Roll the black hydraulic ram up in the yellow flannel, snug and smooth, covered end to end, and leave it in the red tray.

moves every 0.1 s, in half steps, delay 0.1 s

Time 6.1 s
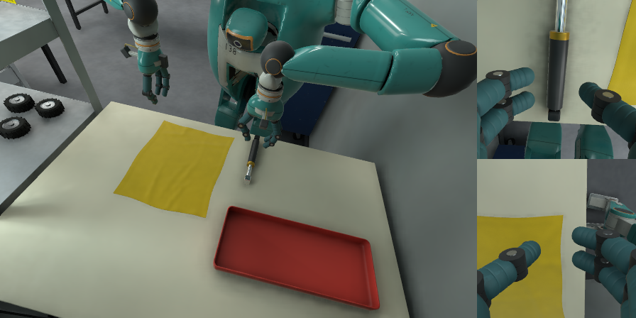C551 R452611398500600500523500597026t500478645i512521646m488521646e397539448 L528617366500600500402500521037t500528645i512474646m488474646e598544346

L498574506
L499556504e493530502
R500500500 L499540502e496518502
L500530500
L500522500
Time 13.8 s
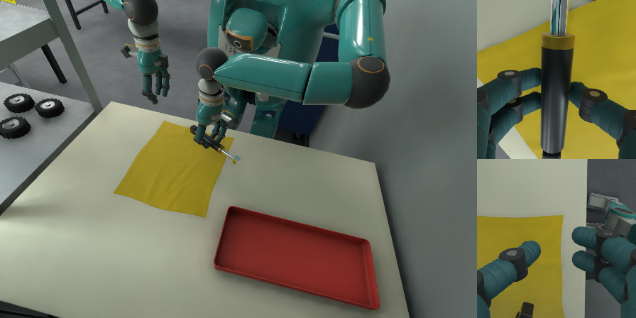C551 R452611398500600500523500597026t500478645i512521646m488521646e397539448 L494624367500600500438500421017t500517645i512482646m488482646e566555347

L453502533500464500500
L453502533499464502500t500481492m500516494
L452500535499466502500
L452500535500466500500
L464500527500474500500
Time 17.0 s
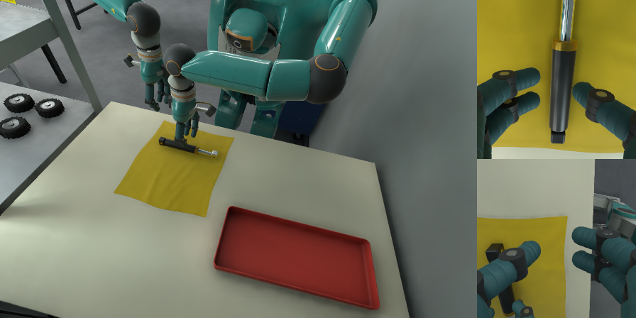C551 R453617397500600500523500597026t500478645i512521646m488521646e398543445 L478625371500600500476500403026t500522645i512479646m488479646e550558353

R506532492 L588508533t500501500i500500501m500500501
R506530492 L586508532i500499501m500499501
R506530492 L583520529
R505528494 L573532525
R504516495 L544524516
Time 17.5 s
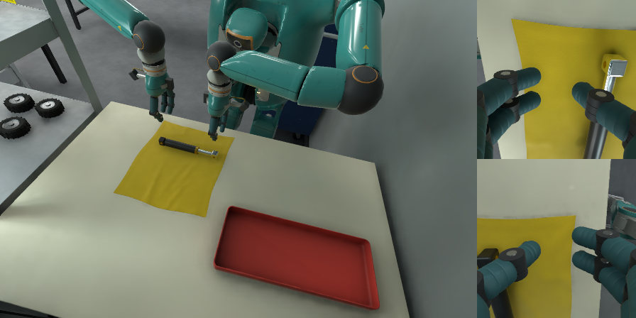C551 R455627394500600500523500597026t500478645i512521646m488521646e400549441 L503628380500600500476500403026t500522645i512479647m488479647e571562348

hold
hold
hold
R498514499500502500500 L498512496
R498526496 L497524492
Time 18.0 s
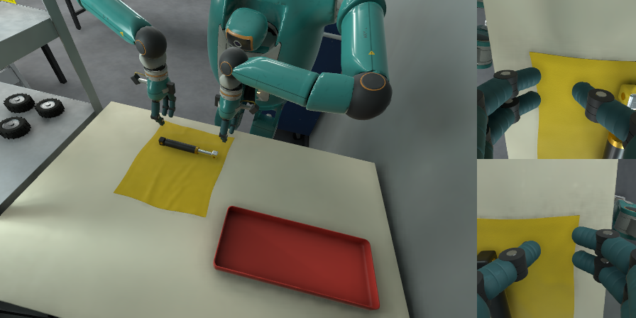C551 R456628394500600500523500597026t500478645i512521646m488521646e400550441 L507630382500600500476500403026t500522645i512479647m488479647e572562348

R500528497 L497524495
R498520499 L497516497
R500514500 L498512499
R500510500 L500510500
R500506500
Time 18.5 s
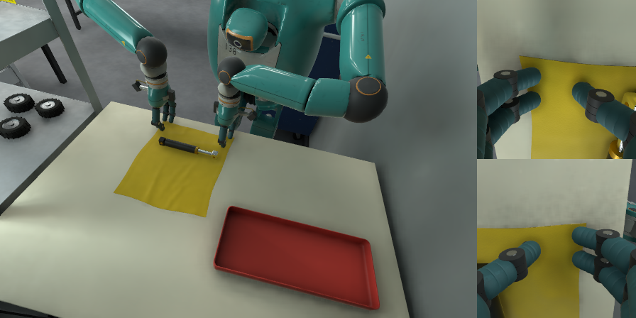C551 R455634393500600500524500597026t500478645i512521646m488521646e401553441 L506635381500600500476500403026t500522645i512479647m488479647e572565349

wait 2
R500504500 Li500499500m500499500
Rt500504500i500497500m500497500 Lt500497500i500504500m500504500
Ri500496500m500496500 Lt500496500
Rt500504500
Rt500504500i500496500m500496500 Lt500496501i500504501m500504501
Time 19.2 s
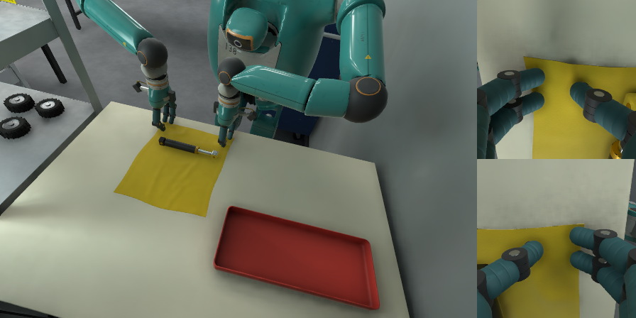C551 R456634393500600500524500597021t500481645i512518646m488518646e401554441 L506635381500600501476501403020t500520645i512483646m488483646e572565349

Rt500504500i500496500m500496500 Lt500496501m500504501
Rt500504500i500496500 L501506498t500496500i500504500
Rt500504500i500496500m500496500 Lt500494500i500505500m500505500
Rt500504500i500496500 L501506498500500500500t500494500i500505500m500505500
R499504502t500504501i500496501m500496501 Lt500495500m500505500
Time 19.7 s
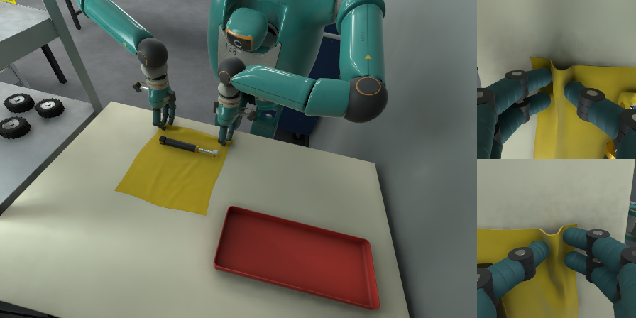C551 R456634393500600500524500597011t500485645i512513646m488513646e401554441 L506635381500600500476500403008t500514646i512488646m488489646e572565349

Rt500504501i500496501m500496501 Lt500495500i500504500m500505500
Rt500504500i500496500m500496500 L502506501t500495500i500504500m500505500
Rt500505500i500495500m500495500 Lt500495500i500504500m500505500
Rt500506500i500495500m500495500 Lt500500499i500504500m500505500
Rt500501500i500495500m500495500 Li500505500m500503499
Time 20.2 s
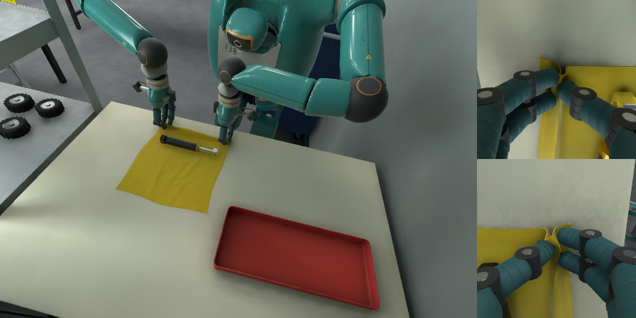C551 R456634393500600499524500597001t500490646i512508647m488508647e401553441 L506635380500600500476500403000t500509646i512494646m488493647e572565349

Ri500494500m500495500 Li500505500m500501499
Ri500493499m500494500 Lt500499500i500499500m500501500
Rt500506498i500497499m500498499 Lt500493498i500502499m500505499
Rt500512496i500494497m500495497 Lt500489496i500505497m500508497
Rt500516493i500491495m500492495 Lt500486494i500508496m500511495
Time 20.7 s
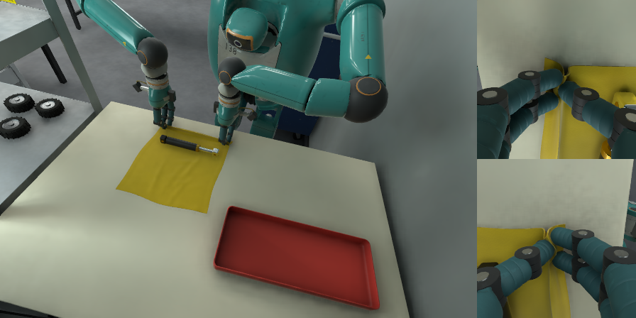C551 R456634393500600500524500597000t500490646i512504647m488504647e401553441 L506635381500600500476500403000t500510645i512497646m488495647e572565349

Rt500516493m500490495
R499504502 L501504498
R497494497 L501494496
R495480490 L499480489
R492470475 L495470478
R490472468 L495472472
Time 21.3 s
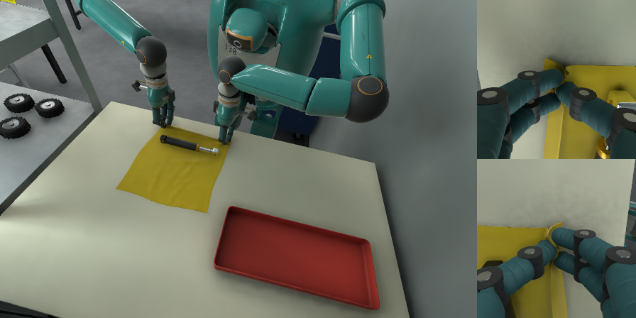C551 R455632392500600500524500597000t500492646i512504647m488504647e401552440 L506633379500600500476500403000t500508645i512497646m488497646e572564348

R494484479 L497486479
R498496493
L500500500
hold
hold
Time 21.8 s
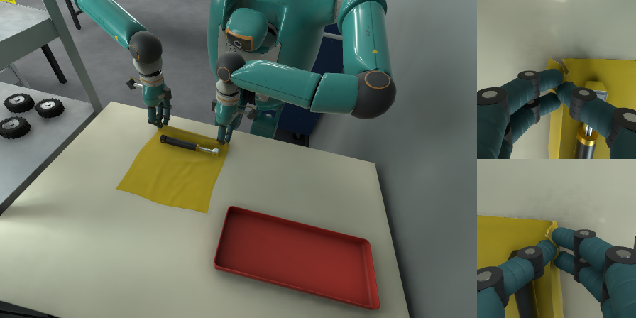C551 R454628388500600500524500597000t500492646i512504647m488504647e402550438 L505629375500600500476500403000t500508645i512497646m488497646e573561347

hold
hold
R495492485 L497492485
R490486468 L492486469
R490488460504500498500 L491488461504500498500
R491496461510500498500 L491498461510500498500
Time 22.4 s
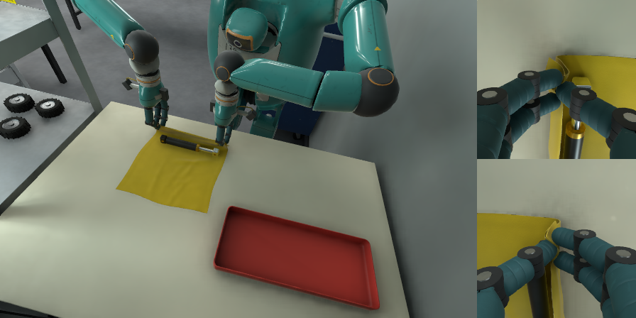C551 R453626383500600500524500597000t500492646i512504647m488504647e402549437 L504627371500600500476500403000t500508645i512497646m488497646e573559347

R488504461517500496500 L490504460517500496500
R490508465520500496500 L491508464521500494500
R494506479513500498500t500509495i500495497m500495497 L496506480514500496500t500493496i500504497m500504497
Rt500500498i500504499m500504499 L500502494t500501499i500495500m500495500
R500500500500500500500t500493500i500510500m500510500 Lt500507501i500489501m500489501
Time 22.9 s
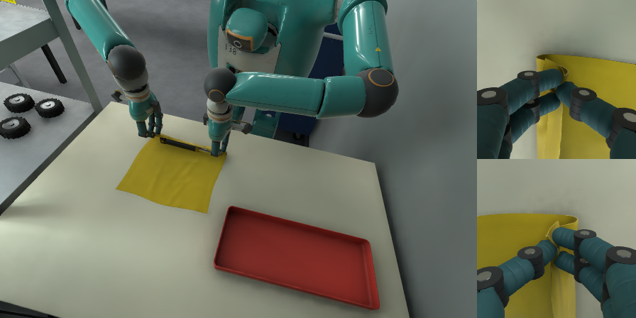C551 R451627375503599513524486596000t500492646i512505647m488505647e408551428 L502628363503599514476514404000t500508645i512496646m488496646e573560347

Rt500491500i500510500m500510500 Lt500508501i500489501m500489501
Rm500508501 Lt500508501m500490501
Rt500497500 Lt500503500m500496500
Rm500501500 Lm500499500
hold
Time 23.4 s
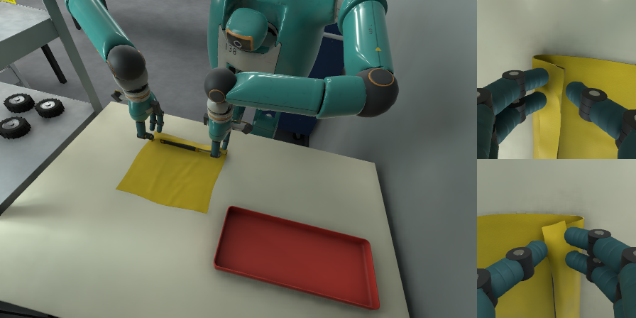C551 R451627375503599513524486596014t500484645i512515646m488515647e408551428 L502628363503599513476514404015t500517645i512485647m488484647e573560347

hold
R496500480 L494500479
R490502460 L490502460
R488506453499500502500 L486506454497500500500
R488510453496500502500t500496500i500504500m500505500 L486510454494500500500t500504500i500496500m500496500
R484500444490500502500t500494500i500506500m500506500 L486500446493500502500t500506500i500494500m500494500
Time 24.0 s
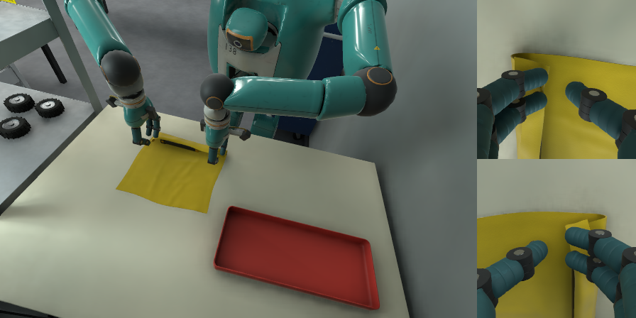C551 R449628368503599513524487596014t500484645i512515646m488515646e411552424 L500628356503599513476513404015t500516645i512485647m488485647e571559347

R482488432487500502500e521490473 L483488433489500504500m500495500
R479484419487500502500 L479484419489500504500
R477490410490500502500 L476490411490500502500
R475496403492500503500 L474496404490500502500
R476502408492500503500 L476502411490500502500
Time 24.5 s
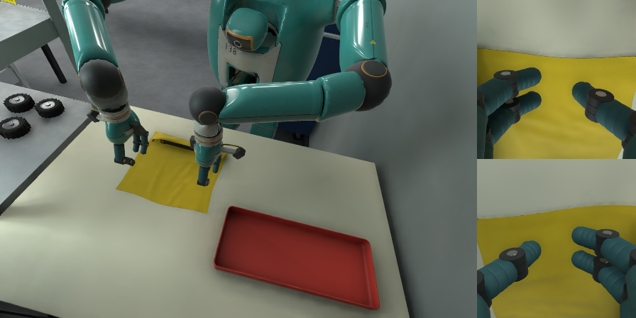C551 R444626348502600504524496597026t500478645i512521647m488521647e419551415 L495626336501600505476505403026t500522645i512479647m488479647e566556347

R484504444493500502500 L486502446
hold
R500500500 L500500500
hold
hold
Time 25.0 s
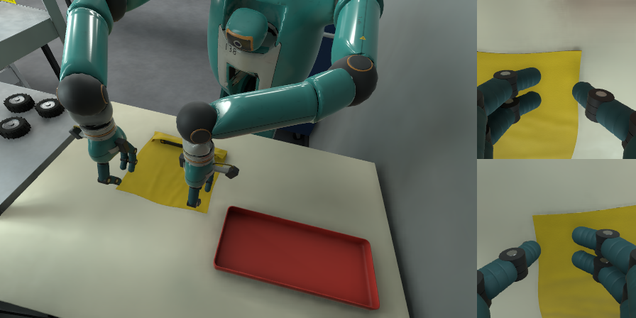C551 R441626336500600500524500597026t500478645i512521647m488521647e428553408 L492627324500600500476501403026t500522645i512479647m488479647e561555348

hold
hold
L500502500
L500502500
hold
hold
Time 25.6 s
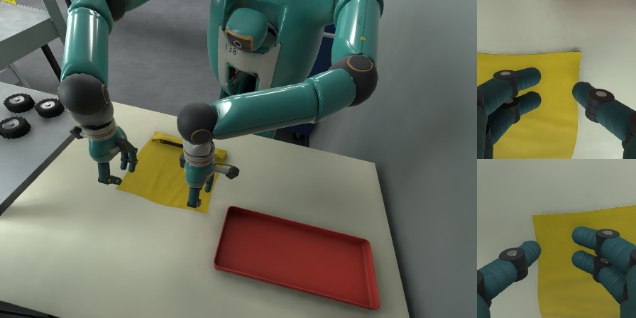C551 R441626336500600500524500597026t500478645i512521647m488521647e428553408 L492627324500600500476500403026t500522645i512479647m488479647e561556348

R501516498 L500516500
R501532498 L500532497
R503536500 L501536498
R501528498 L500528497
R500520500 L500520500
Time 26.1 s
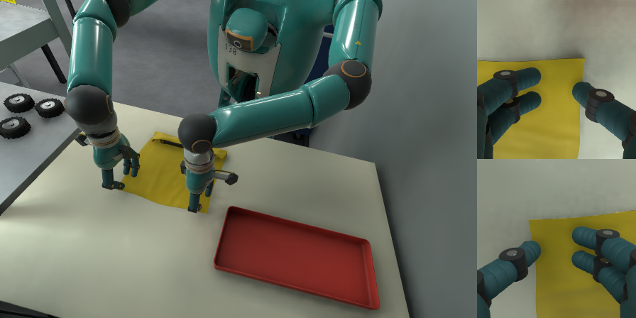C551 R442632335500600500524500597026t500478645i512521647m488521647e430556408 L492633323500600500476501403026t500522645i512479647m488479647e560558349

R500516500 L500514500
L500508500
hold
L500506500
Rt500504500i500497500m500496500 Lt500496500i500503500m500503500
Rt500505500i500496500 Li500504500m500504500
